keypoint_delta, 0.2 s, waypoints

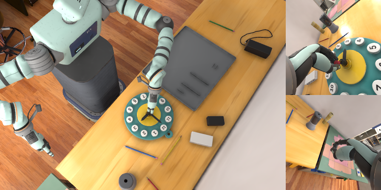R -390 931 172, -4 100 -1, 54 1 -84, 0, tips 28 65 80, 24 92 102, 4 34 54. L 47 1089 389, 0 100 0, 6 0 100, 10, tips 13 -28 104, 20 -50 105, 5 -50 106. Base. Camera 1198, 1 92 39, 100 -1 0

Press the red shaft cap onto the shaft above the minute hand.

R500500501501499499501499499t500501499i499499500m500500500 L491502491499499489500499510t500490497i499505498m500506498 B500500500
